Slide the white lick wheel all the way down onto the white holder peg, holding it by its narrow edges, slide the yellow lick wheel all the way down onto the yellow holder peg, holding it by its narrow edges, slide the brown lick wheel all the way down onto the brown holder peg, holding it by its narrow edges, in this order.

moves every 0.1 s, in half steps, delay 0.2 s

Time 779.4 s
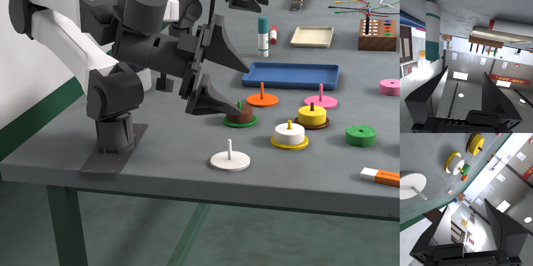C524 R511584477595531497523436574075 L536586632593523470531497595075

hold
R501504498497500505500
R504510498493500515500
R506516494488500523500
R507518493485500531500
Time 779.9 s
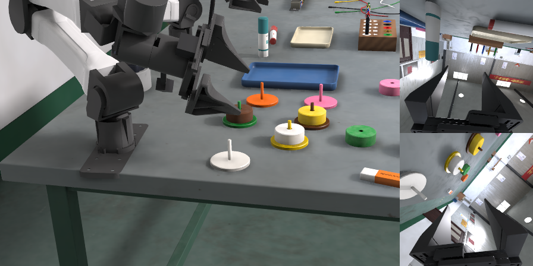C524 R511585477595531497523437574075 L536586632593523470531497595075

R509514486479500537500
R512514489473496542500
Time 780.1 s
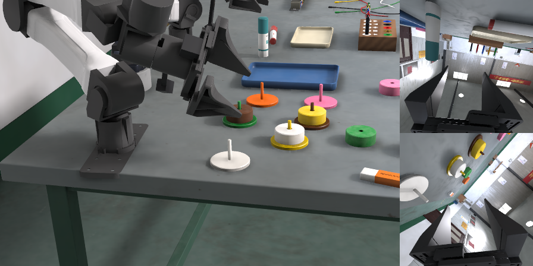C524 R512586478593537499525439575075 L536586632593523470531497595075

R515516491470492547500
R519518493468490551500
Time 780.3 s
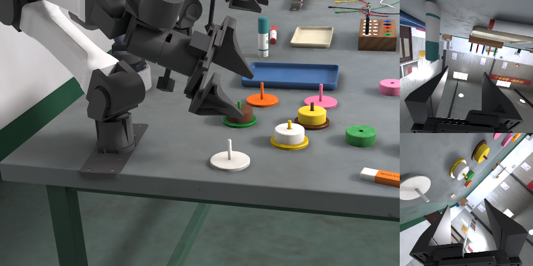C524 R514587478590544499528444578075 L536586632593523470531497595075

R517520492465490551500
R516520489465490551500
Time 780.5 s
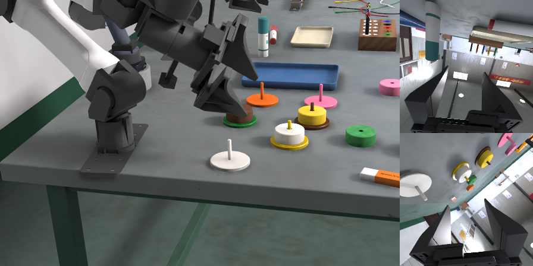C524 R516588479585553501529452583075 L536586632593523470531497595075

R514520490465488551500
R514520490464488553500
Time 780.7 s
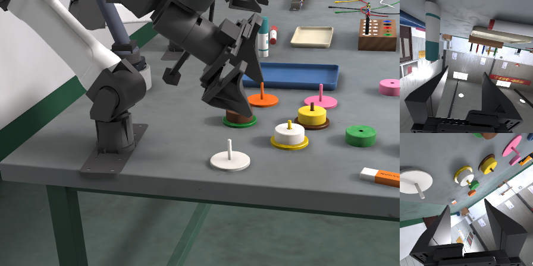C524 R518589480579562501530461587075 L536586632593523470531497595075

R514516492465486551500
R516514494465486551497
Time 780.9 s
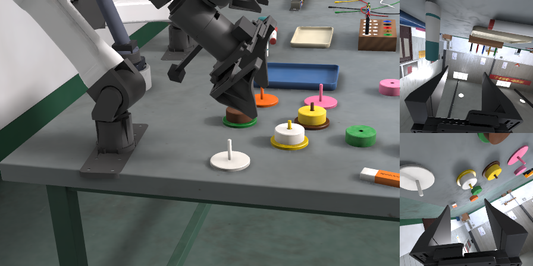C524 R521591481569573499530473591075 L536586632593523470531497595075

R519516496466486550500
R526520500467486548500
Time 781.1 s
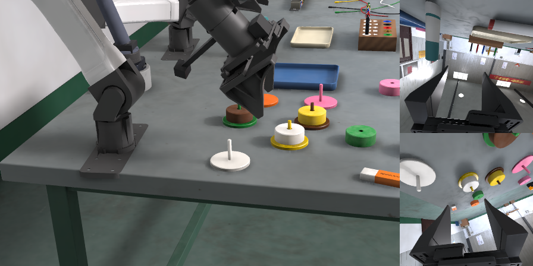C524 R523592481563578497529480593072 L536586632593523470531497595075

R540520504471488538500
R560520507478494524500
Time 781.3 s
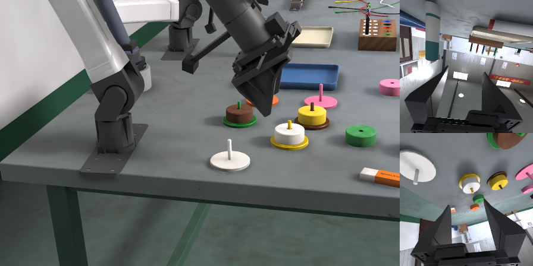C524 R526593482555584494527489596072 L536586632593523470531497595075

R556514505485498512500
R542506501
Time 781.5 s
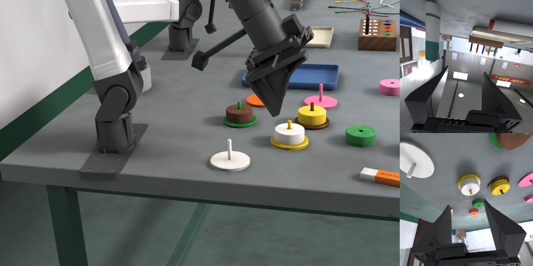C524 R530595483548587492525496597072 L536586632593523470531497595075

hold
hold
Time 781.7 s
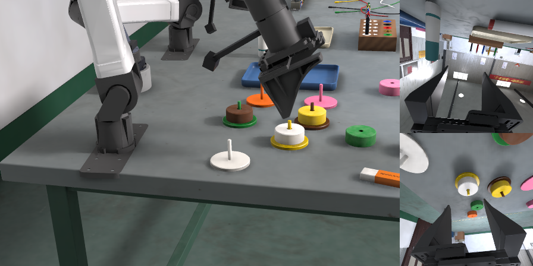C524 R532597484545589490524499597072 L536586632593523470531497595075

hold
hold
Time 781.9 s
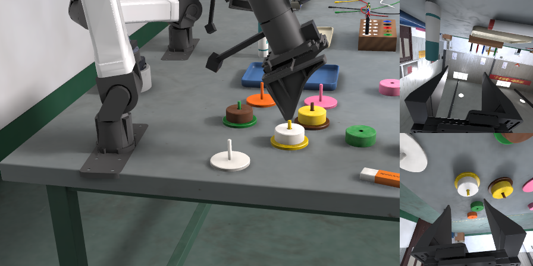C524 R533597484545589489524500597072 L536586632593523470531497595075

R516494501
R512514510503500495500
R508538517509496496500
R505558522
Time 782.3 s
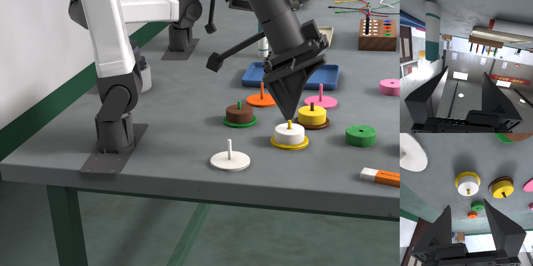C524 R533597484545589489524500597072 L536586632593523470531497595075

R498574522512496500500
R494572520
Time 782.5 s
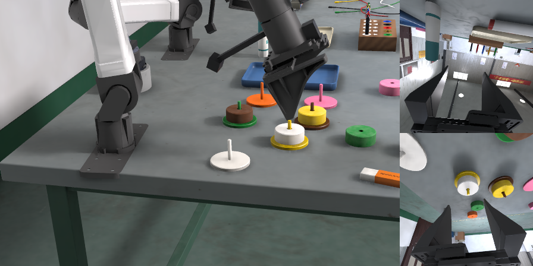C524 R534598484546588490524499597072 L536586632593523470531497595075

R501558517508498498494
R506542513505498496500
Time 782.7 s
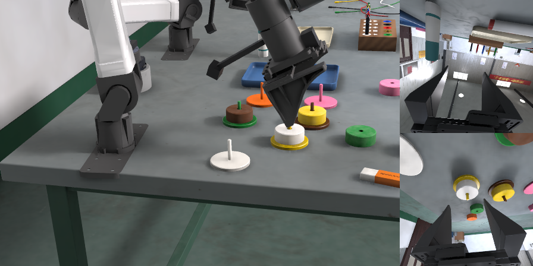C524 R532604485544589492523498597072 L536586632593523470531497595075

R507532511
R506524509
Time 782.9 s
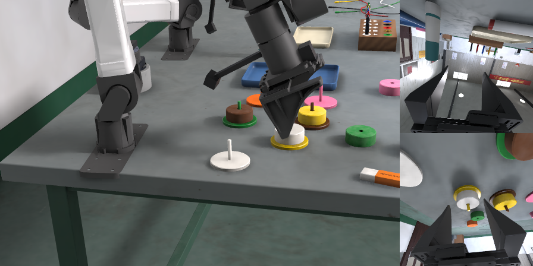C524 R531607485544590493523497597066 L536586632593523470531497595075

hold
hold
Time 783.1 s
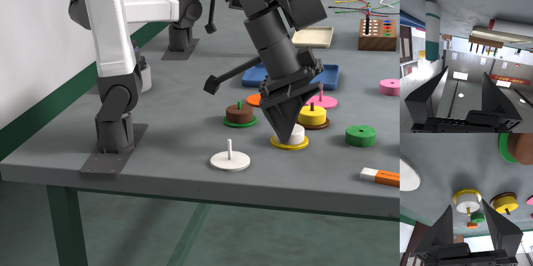C524 R531609485545589493523497597066 L536586632593523470531497595075

R504514509504500500478
hold
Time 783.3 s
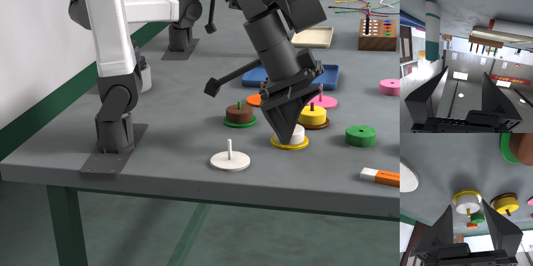C524 R532609485545589493522496597066 L536586632593523470531497595075

hold
hold
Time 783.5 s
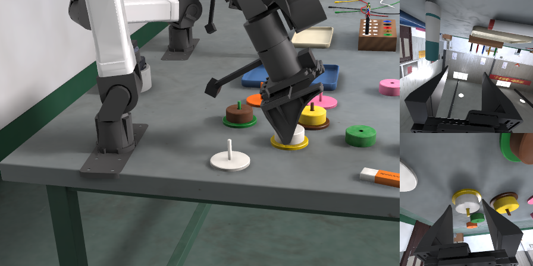C524 R532609485545589493522496597066 L536586632593523470531497595075

hold
hold
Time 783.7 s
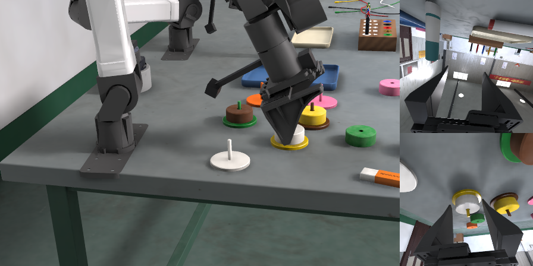C524 R532609485545589493522496597066 L536586632593523470531497595075

hold
R499512509
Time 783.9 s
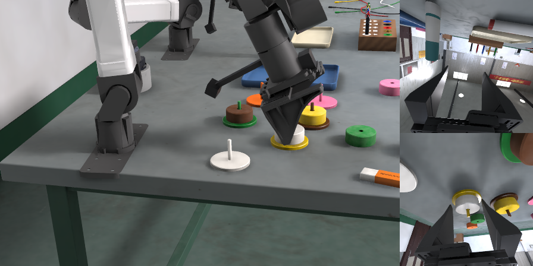C524 R532609485545589493522496597049 L536586632593523470531497595075

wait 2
R499512509504500500490
hold
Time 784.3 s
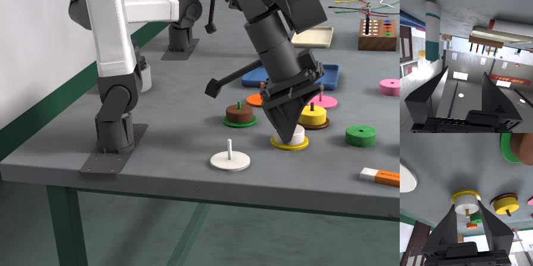C524 R532609485545589493522496597049 L536586632593523470531497595075

hold
hold
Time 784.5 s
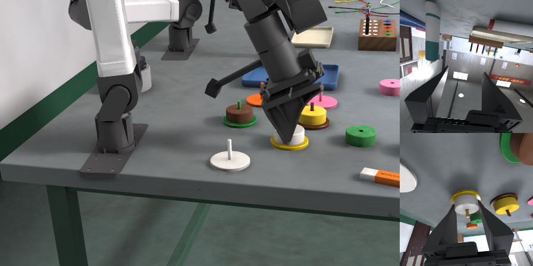C524 R532609485545589493522496597049 L536586632593523470531497595075

R496482502504502500500
R494452498504504500500
R492430497
R492408497504504500500
R493392493503510495500
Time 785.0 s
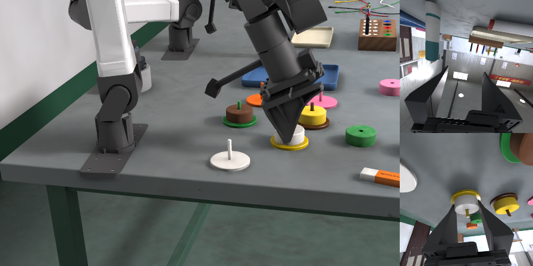C524 R531609485544590493523496597049 L536586632593523470531497595075

R481394485503518495500
R448420474504530498500
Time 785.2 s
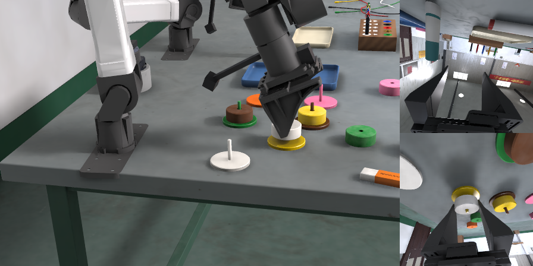C524 R531603485544589493523496597049 L536586632593523470531497595075

R416450461506542502500
R392478450507552504500
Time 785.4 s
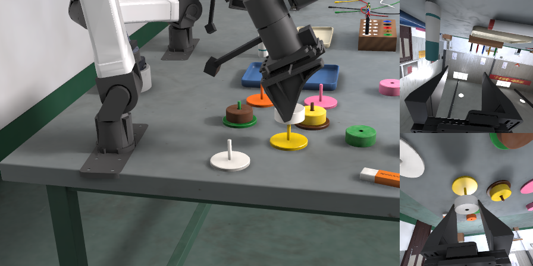C524 R531596484546588492526495597049 L536586632593523470531497595075

R380500447507556504500
R375524451506556509500
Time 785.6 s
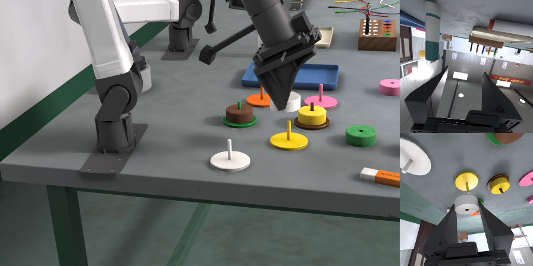C524 R528591481548587489533493594049 L536586632593523470531497595075

R387534454506552509500
R425530455501546503500
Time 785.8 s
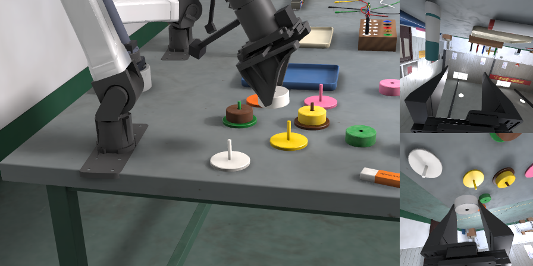C524 R520590477547587485545491589049 L536586632593523470531497595075

R460526455496536495500
R483524468493526496500
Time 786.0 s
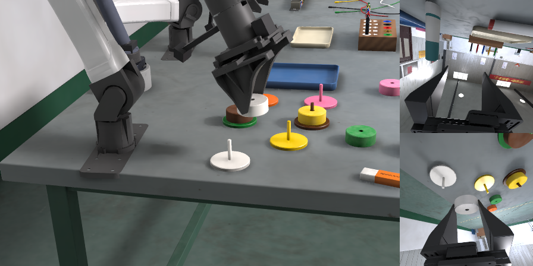C524 R512592473544588481556491583049 L536586632593523470531497595075

R495522478
R505514482
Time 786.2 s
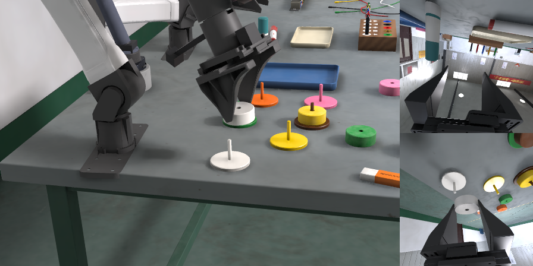C524 R508594471541588477562491578049 L536586632593523470531497595075

hold
hold
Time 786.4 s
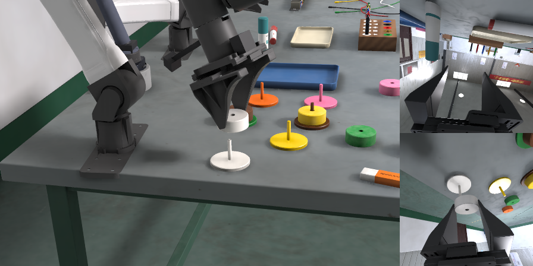C524 R507596470539589476564492576049 L536586632593523470531497595075

hold
hold
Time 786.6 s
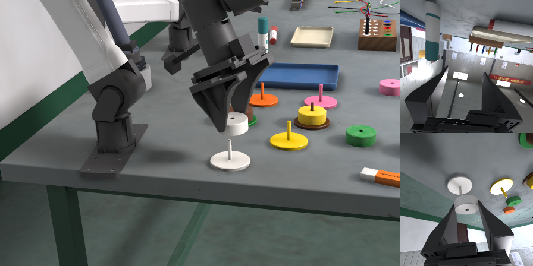C524 R507597470540588475565492576049 L536586632593523470531497595075

R506498490
R504500490
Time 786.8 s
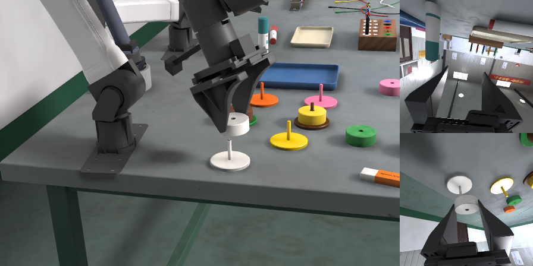C524 R508597470540588475565492576049 L536586632593523470531497595075

R497508486494506501500
R489516484493506507500
R486520481492508509500
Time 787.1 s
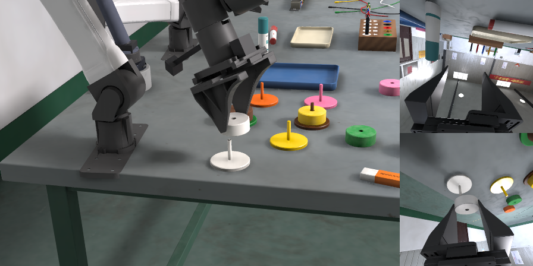C524 R508597470540588475565492576049 L536586632593523470531497595075

R483524482492508512500
R485524486494508513500
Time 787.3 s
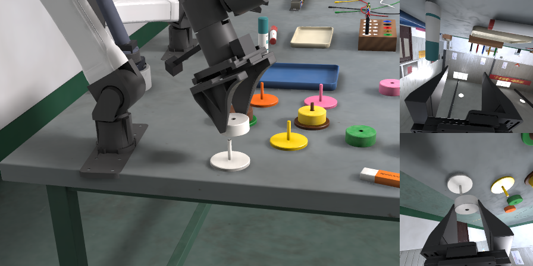C524 R507597469539588473565494575049 L536586632593523470531497595075

R489522488495506511500
R492520490498504511500
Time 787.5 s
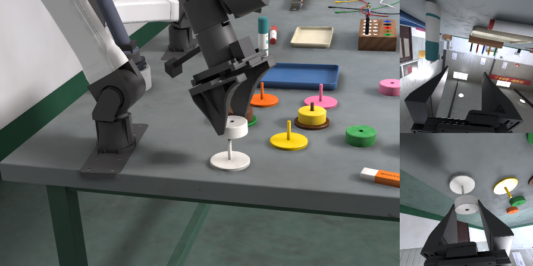C524 R506599468536589472566497575049 L536586632593523470531497595075

R493520493499504509500
R493522496501504510500
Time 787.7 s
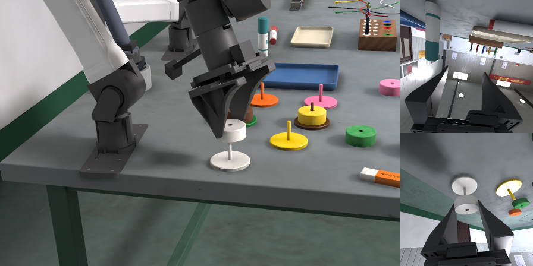C524 R506599468534589471567498575049 L536586632593523470531497595075

R492522497501504510500
hold
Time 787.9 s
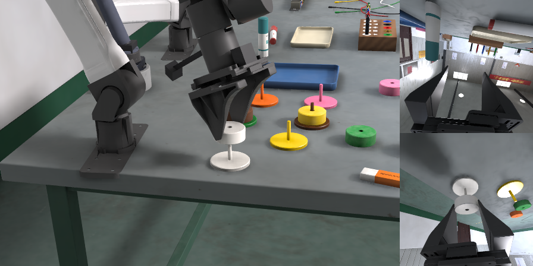C524 R506600468533590472567499575049 L536586632593523470531497595075

hold
hold
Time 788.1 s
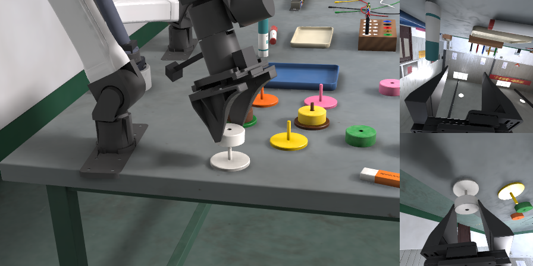C524 R505602468531591473567500575049 L536586632593523470531497595075

hold
R508516495498504492500
R515524495497504482500
R515538495498504477500
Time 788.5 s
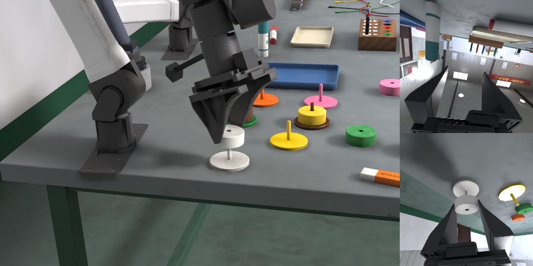C524 R505602468531591473567500575049 L536586632593523470531497595075

R514542497498504477500
R512536496500504481500
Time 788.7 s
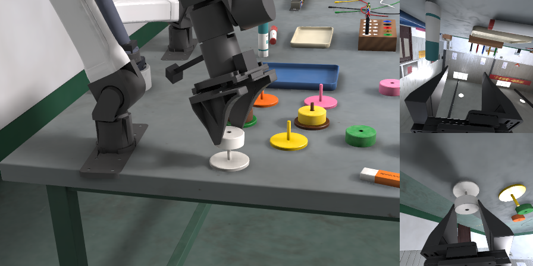C524 R505604468531591473567500574049 L536586632593523470531497595075

R512528496501504487500
R515518495
